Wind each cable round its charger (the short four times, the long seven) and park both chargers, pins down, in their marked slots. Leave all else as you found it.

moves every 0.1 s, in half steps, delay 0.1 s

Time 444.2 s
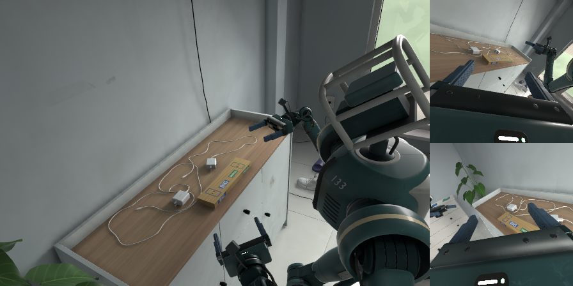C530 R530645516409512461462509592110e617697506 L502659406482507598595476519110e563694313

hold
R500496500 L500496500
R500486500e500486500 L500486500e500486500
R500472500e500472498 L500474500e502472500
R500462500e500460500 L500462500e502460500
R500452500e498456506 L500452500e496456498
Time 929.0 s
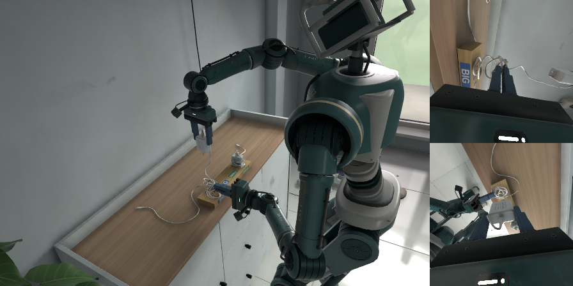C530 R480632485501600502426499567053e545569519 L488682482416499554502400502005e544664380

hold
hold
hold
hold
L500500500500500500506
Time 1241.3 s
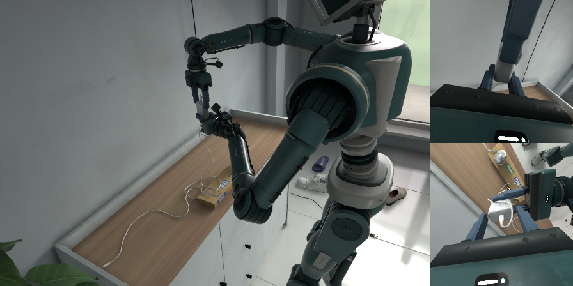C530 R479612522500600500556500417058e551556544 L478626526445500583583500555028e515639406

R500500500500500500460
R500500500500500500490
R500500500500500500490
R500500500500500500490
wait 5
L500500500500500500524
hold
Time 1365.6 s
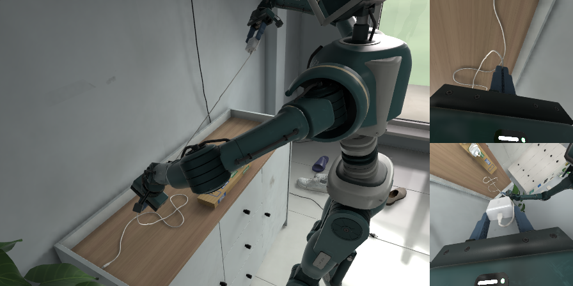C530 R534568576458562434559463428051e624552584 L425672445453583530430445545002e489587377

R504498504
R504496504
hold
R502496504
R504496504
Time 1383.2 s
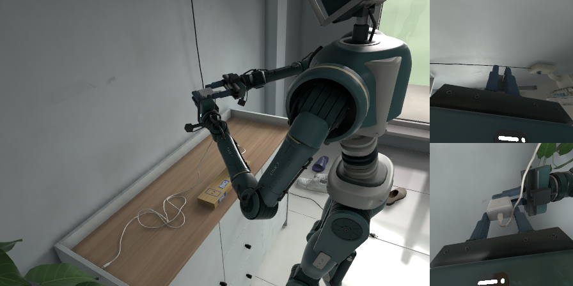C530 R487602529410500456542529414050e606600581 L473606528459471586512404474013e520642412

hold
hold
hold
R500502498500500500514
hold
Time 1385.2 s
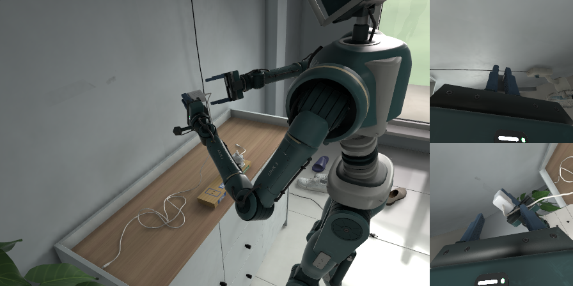C530 R487602529411499455504599490078e606602581 L464606523459471586512404474013e516640409

R500500500599500550500
R500500500599500550500
R500500500601500552500
R500500500601500552500
R500500500601500552500
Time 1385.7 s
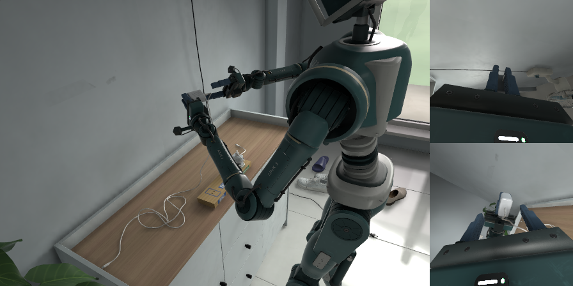C530 R487602529411499455466565567078e606603580 L464606523459471586512404474013e516640409

R500498498601500552500 L500500500
R500500498601500552500
R500498500599500552500
R500502502601502552500
R500500500589504545500
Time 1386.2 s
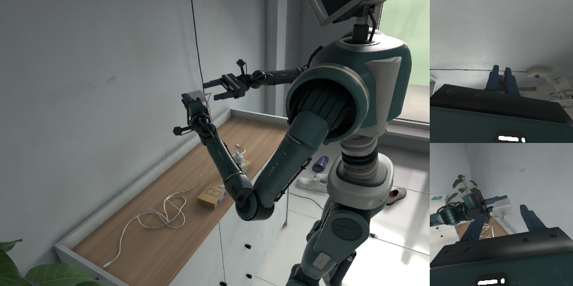C530 R487602529411499455458465584078e607609578 L464606523459471586512404474013e516640409

R500498498568504532500
R500498500553506523500
R500500500549508519500e505542476
R500502502555506523500
R500500502576502532500
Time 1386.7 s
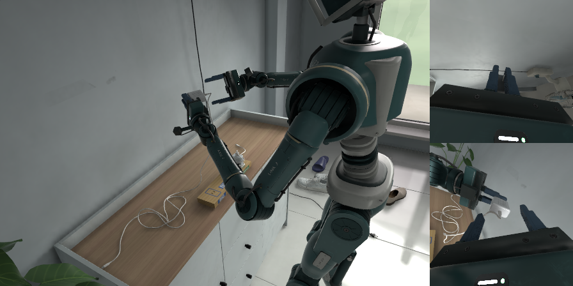C530 R487602529408501460478414547078e607613575 L464606523459471586512404474013e517640409

R500500502594500541500
R500500500603496546500
R500500500603494548500
R500500500601492550500
R502502500603490550500
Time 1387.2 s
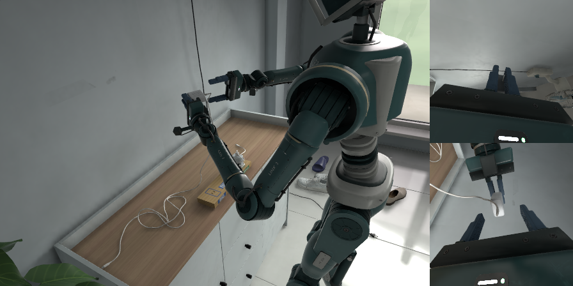C530 R486602529409500459518410460078e606606579 L464606523459471586512404474013e517640409

R502500498603492550500
R500500500599498550484
R500500500599500550500
R500500500595500547500
R500498500574502538500
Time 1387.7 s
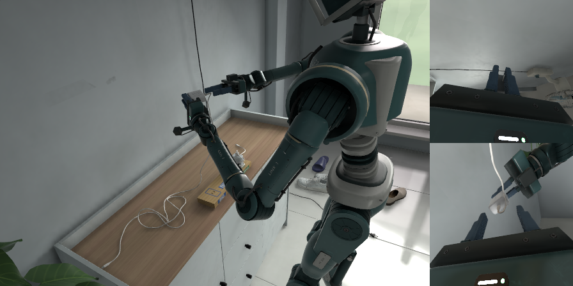C530 R487602529411500455545495411062e606600581 L464606523459471586512404474013e517640409

R500500500547502523500
R500500500525500511500
R500500500
hold
hold
R500500500498500500494 L502500500
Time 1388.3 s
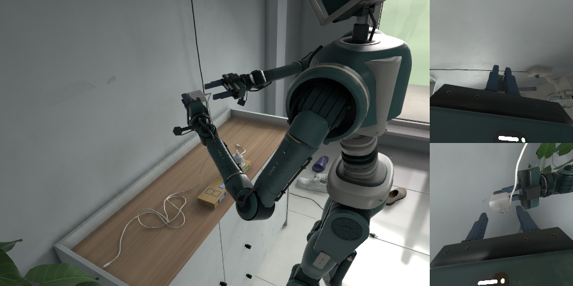C530 R487602529410500456542530414062e606600582 L464606523459471586512404474013e517640409

L506498502
L510498503
L510496503
L510496503
L510496503
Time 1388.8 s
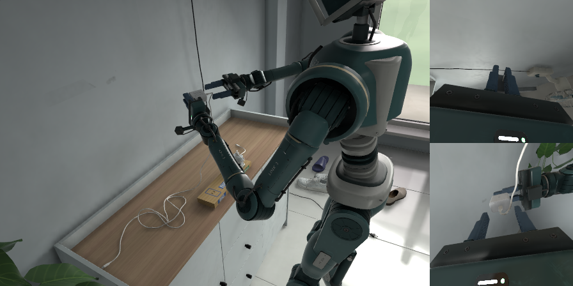C530 R487602529410500456542529414056e606600581 L466605524459471586512404474013e517640409

L510496503
L512496503
L512496503
L510498503
L510498503
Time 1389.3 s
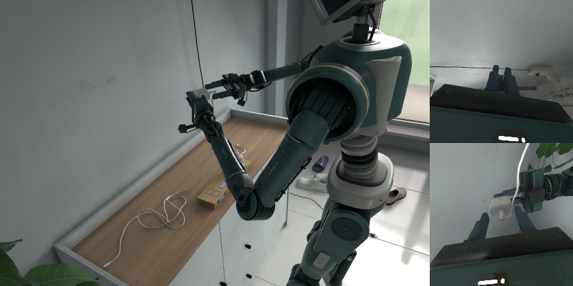C530 R487602529410500456542529414056e606600581 L469604525459471586512404474013e517640409

L510496503
L510498503
L510500503
L510500505
L510498505
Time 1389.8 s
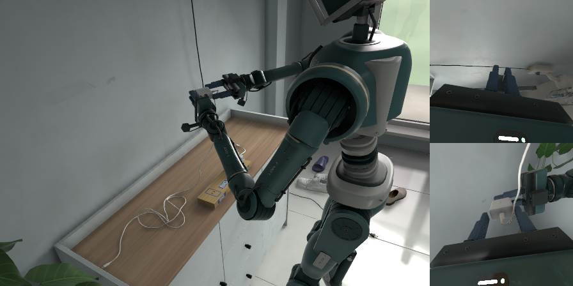C530 R487602529410500456542529414056e606600581 L471604525459471586512404474013e517641409

L510498505
L510500505
L510500505
L508500504
hold
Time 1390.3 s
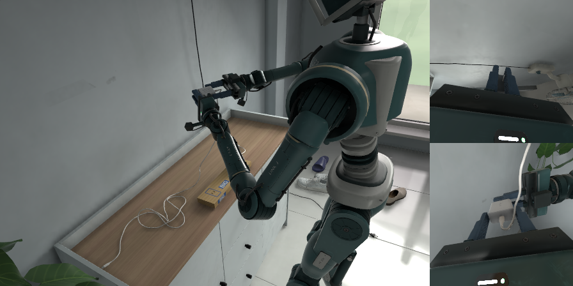C530 R487602529410500456542529414056e606600581 L474604527459471586512404474013e518641410

L502500500
R500500500500500500460
R500500500500500500460
R500500500500500500460
R500498502500502500490
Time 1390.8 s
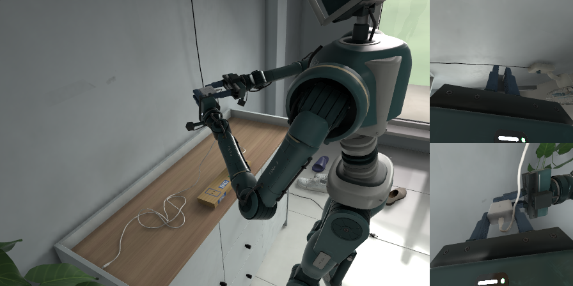C530 R487602529410500456542529414050e606600581 L475604527459471586512404474014e518641410

R500498502500502500490
R500500502500500500490
hold
hold
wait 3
L500500498500500500513
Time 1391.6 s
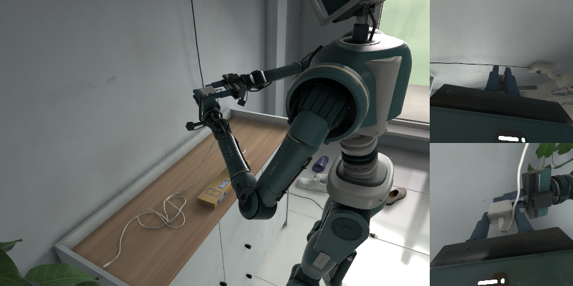C530 R487602529410500456542529414050e606600581 L475604527459471586512404474013e519641411

hold
hold
R500498498
L505504488500502500533
L516512465
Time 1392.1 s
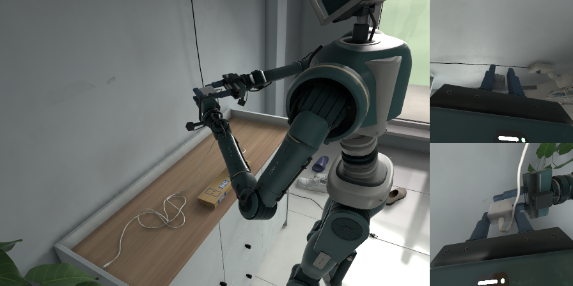C530 R487602529410500456542529414050e606600581 L475604527459471586512404474031e519641410

L531522440496498506500
L545532419491496519500
L546534431476494539500
L538532464460488564500
L530528492449486581500
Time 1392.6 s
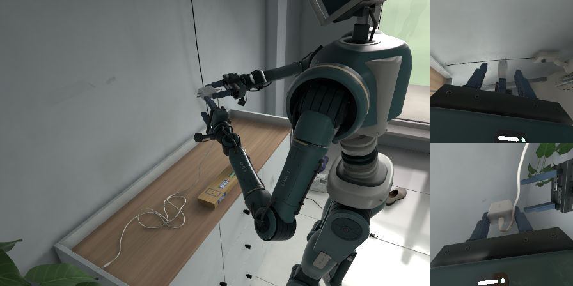C530 R487602529410500456542529414050e606600581 L485612510462476589540409492059e525641390

L524526505445484587500
L522526503445484587500
L522528501445484585500
L520526501449484581500
L516522501454486573500
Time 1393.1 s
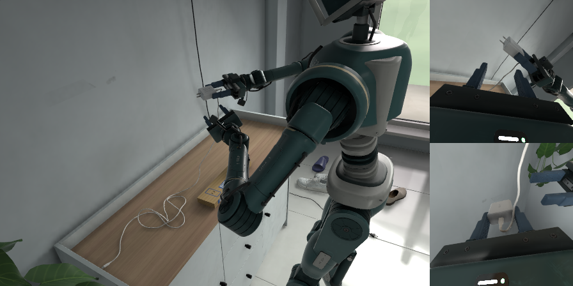C530 R487602529410500456542529414050e606600581 L490619510462492592588464533059e505624384

L512518501461490560500
L508514500472492542500
L506508500482496527500
hold
hold
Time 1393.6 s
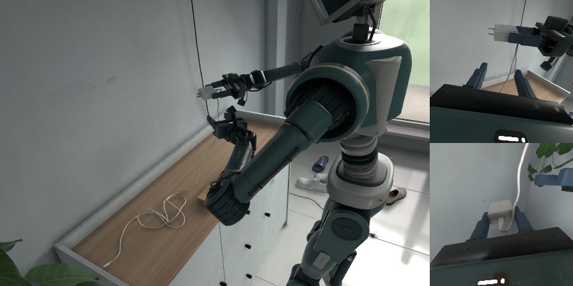C530 R487602529410500456542529414050e606600581 L493623510457500590590514542059e498618387

hold
L507496522496500508500
L513494547491500519487
L514492571487500525500
L509492586487500527500
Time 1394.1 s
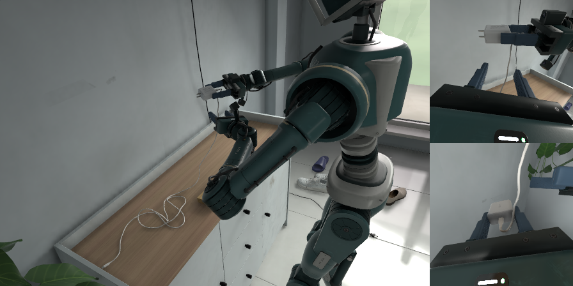C530 R487602529410500456542529414050e606600581 L495622517458500591588524541052e497619393

L497494582491500519500
L484496571496500508500
L479498553
L484500535
L491500517
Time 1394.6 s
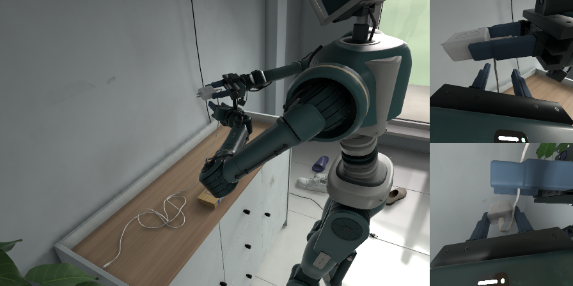C530 R486602529410500456542529414050e606600581 L492620536458500591584537540046e494619413

hold
hold
L500500500500500500462
hold
hold
hold
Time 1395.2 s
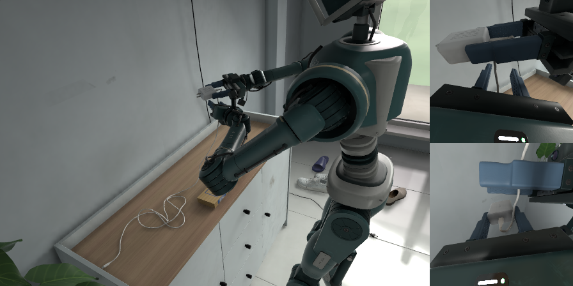C530 R487602529410500456542529414050e606600581 L491620537458500591584537540036e494619415

hold
hold
hold
hold
hold
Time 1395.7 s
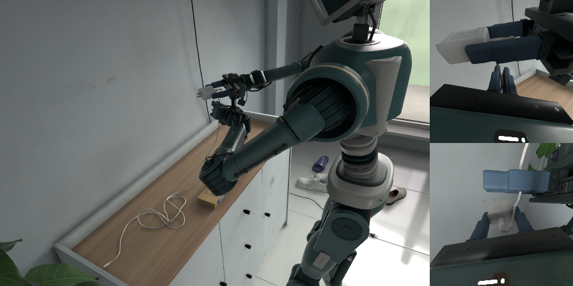C530 R487602529410500456542529414050e606600581 L491620537458500591584536540007e494619415

hold
hold
R500500500490500497500 L478512505
R500500500475500487500 L452524509498500502500
R500500500450498475500 L432534500496500508500
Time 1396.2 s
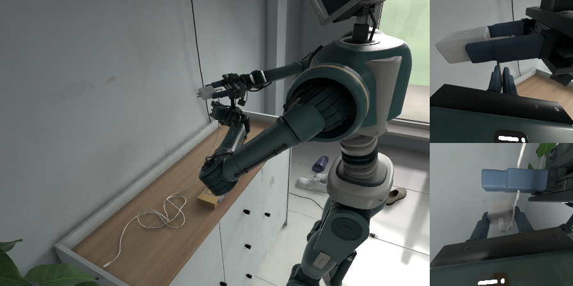C530 R487602529410500456542526413050e606600581 L490621538458500591584537540007e494619415

R500500500428498466500 L423534486493498514500
R500498500411500457500 L434516472489498523500
R502500498401500450500 L454488467486500531500
R502498498397498448500 L465468476482500539500
R500500500397498448500e496480506 L469458492480500543500
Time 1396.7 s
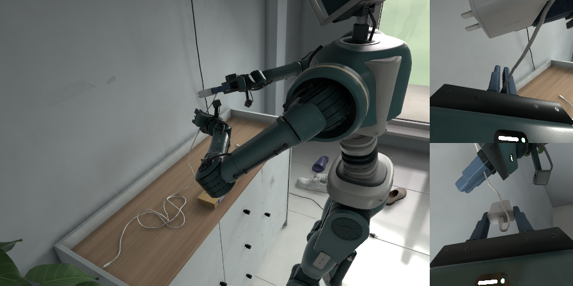C530 R487602529411500455536441428050e605599582 L472625532457500590574557535007e490613408

R500500502397500448500 L471460490482500539500
R500500500397500448500e494476506 L473468482486500529500
R500500498397500448500 L477476483489500519500
R500498500399500448500 L481484491
R502500500397498448500 L492502496505500490500
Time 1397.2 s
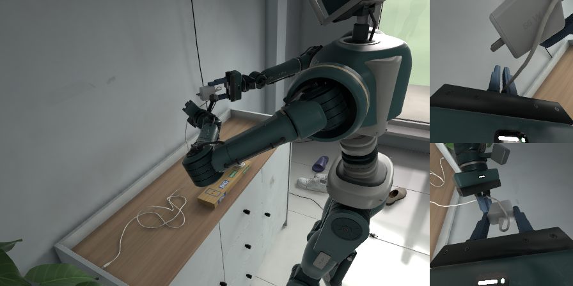C530 R487602529411499455499400505050e604594583 L465616529457500590556579526007e485603405

R500500502397500448500 L500518498514500471500
R498500500405504449500e500494502 L510536497523500453500
R500498500413508455500 L516544499529500440500
R500500500424510460500 L530550500530500434500
R500500502436508468500 L542548500530500436500
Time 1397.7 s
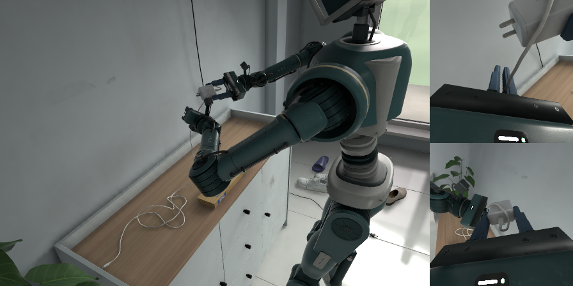C530 R487602529409500458462452580050e603590584 L466623529457500590577553536007e490612404

R500498500434506470500 L562548492520500459500
R500500500426504466500 L573544488505500490500
R500500500416502465500 L552528497487500527500
R500500500410500461500 L521518513473500556500
R500500500406496459500 L503512522470500568500
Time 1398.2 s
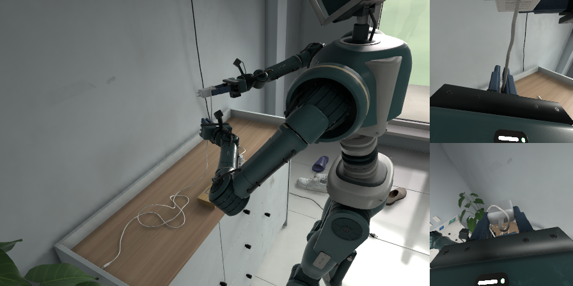C530 R487602529408502461463527589050e604592584 L481634527457500590586530541007e499625403

R500498500404494459500 L503510522470500564500
R500498500401494458500 L505506522
R500498498397496454500 L505502522498500502500
R500498498397498450500 L507496520505500490500
R500498500397498448500 L505490514505500488500
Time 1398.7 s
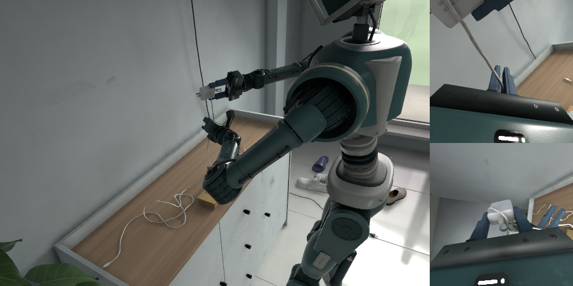C530 R487602529410500456487596525050e606602581 L482636533458500591567567531007e496622410

R500498500397500448500 L502488508
R500498500397500448500 L502488502502500498500
R502500500397500448500 L502490500
R502500500397500448500 L500490500
R500498498395500448500 L500488500
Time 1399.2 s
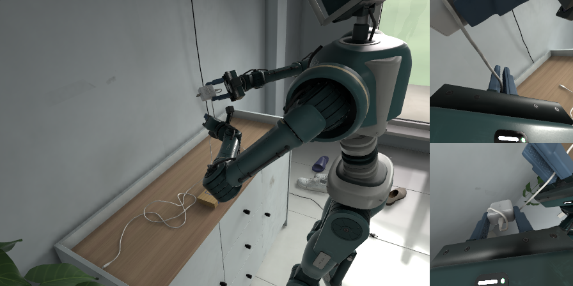C530 R487602529411500455532569435050e606600581 L483633535457500590570563533007e496622412

R500498500397500448500 L500488500
R500498500397498448500 L500490500
R500496500397500448500 L500490500
R500496500395500448500 L500490498
R500498500397500450500 L500490498
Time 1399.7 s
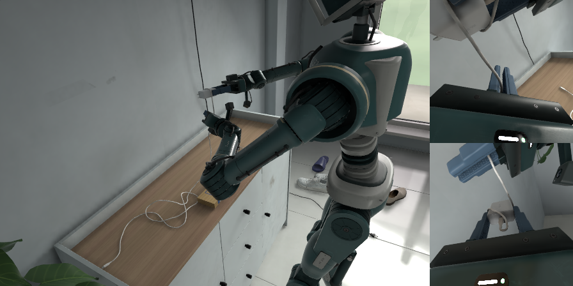C530 R487602529411500455542466416050e605599582 L482630535457500590571563533007e495620412

R500500500395500448500 L500490500
R500500500395500446500 L500488500
R500498500397500448500 L498488498
R500498500397500448500e498486504 L496488498
R500498498397500448500 L496490498
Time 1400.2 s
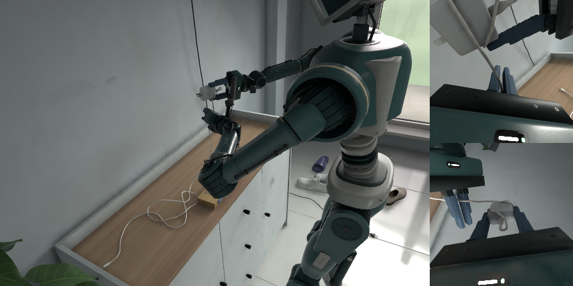C530 R487602529411500455506401489050e605596583 L482627535457500590570563533007e493618412

R500500500397500448500 L496490498
R500498500395500448500 L496490498
R500498500399502450500 L496492498
R500498500418502459500e498490502 L498496498
R500498500442502471500 L500500498500500500523
